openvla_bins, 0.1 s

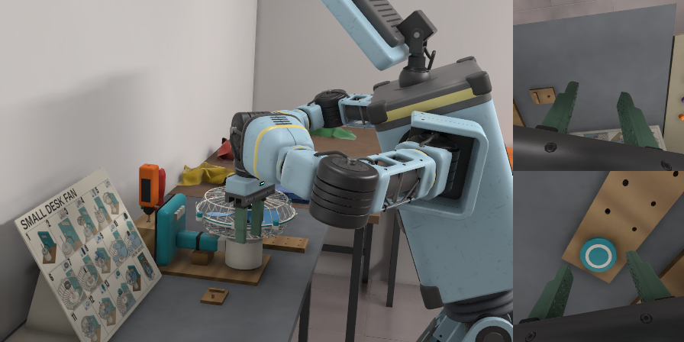R -33 138 2086, -5 97 26, 56 24 -80, 62. L -16 122 1482, -5 96 26, -52 20 -83, 46. Base. Camera 734, 5 -96 -26

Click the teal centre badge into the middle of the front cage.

128 135 130 128 128 128 145 128 128 128 128 128 128 106 128 128 128
